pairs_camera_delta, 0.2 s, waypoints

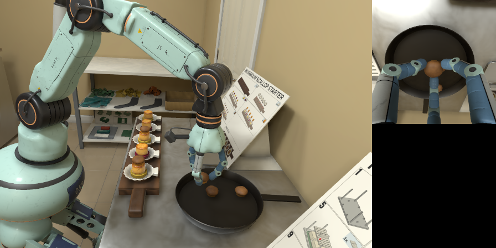R 44 135 634, -6 91 42, 39 -36 85, 30, tips 0 -23 146, 19 11 146, -20 12 146. Base. Camera 466, 7 -91 -42

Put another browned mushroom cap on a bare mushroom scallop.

position x=-36 y=-26 z=+26 rotation rx=-0.2 ry=+1.1 rz=+0.8 grip=-15 thumb thumb_x=+0 thumb_y=+5 thumb_z=-2 index index_x=-6 index_y=-4 index_z=-3 middle middle_x=+6 middle_y=-4 middle_z=-3 | base forward=+0 left=+0 turn_left=+0.0
